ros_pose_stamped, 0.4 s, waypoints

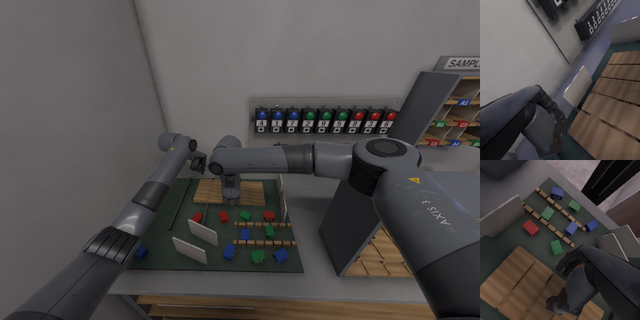R 614 0 96, 65 -3 -76, -76 3 -65, 52, tips 17 13 124, 27 81 125, 6 81 125, -16 81 121. L 749 161 94, 0 0 -100, -87 50 0, 0, tips 24 -44 81, 23 -47 124, 6 -44 75, -13 -40 67. Base. Head -2 33. Camera 139 -3 550, 84 -3 -54, -3 -100 0
right_pose: {position: {x: 0.6142, y: -0.0001, z: 0.0963}, orientation: {x: -0.647, y: 0.678, z: -0.252, w: 0.240}}
right_gripper: {position: 0.0518}
right_thumb: {thumb_x: 0.0172, thumb_y: 0.0128, thumb_z: 0.1240}
right_index: {index_x: 0.0267, index_y: 0.0811, index_z: 0.1249}
right_middle: {middle_x: 0.0056, middle_y: 0.0813, middle_z: 0.1248}
right_ring: {ring_x: -0.0157, ring_y: 0.0813, ring_z: 0.1212}
left_pose: {position: {x: 0.7488, y: 0.1614, z: 0.0938}, orientation: {x: 0.501, y: -0.865, z: 0.001, w: 0.001}}
left_gripper: {position: 0.0000}
left_thumb: {thumb_x: 0.0239, thumb_y: -0.0437, thumb_z: 0.0808}
left_index: {index_x: 0.0235, index_y: -0.0473, index_z: 0.1239}
left_middle: {middle_x: 0.0056, middle_y: -0.0438, middle_z: 0.0752}
left_ring: {ring_x: -0.0131, ring_y: -0.0399, ring_z: 0.0665}
base: {forward: 0.0000, left: 0.0000, turn_left: 0.000}
head: {pan: -0.032, tilt: 0.575}

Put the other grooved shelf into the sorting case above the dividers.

right_pose: {position: {x: 0.6179, y: -0.0002, z: 0.0803}, orientation: {x: -0.646, y: 0.676, z: -0.257, w: 0.245}}
right_gripper: {position: 0.0599}
right_thumb: {thumb_x: 0.0172, thumb_y: 0.0085, thumb_z: 0.1239}
right_index: {index_x: 0.0271, index_y: 0.0847, index_z: 0.1248}
right_middle: {middle_x: 0.0056, middle_y: 0.0851, middle_z: 0.1247}
right_ring: {ring_x: -0.0161, ring_y: 0.0851, ring_z: 0.1211}
left_pose: {position: {x: 0.7501, y: 0.1613, z: 0.0618}, orientation: {x: 0.501, y: -0.865, z: 0.002, w: 0.001}}
left_thumb: {thumb_x: 0.0240, thumb_y: -0.0439, thumb_z: 0.0809}
left_index: {index_x: 0.0235, index_y: -0.0466, index_z: 0.1236}
left_middle: {middle_x: 0.0056, middle_y: -0.0442, middle_z: 0.0749}
left_ring: {ring_x: -0.0130, ring_y: -0.0399, ring_z: 0.0664}
base: {forward: 0.0001, left: 0.0000, turn_left: 0.000}
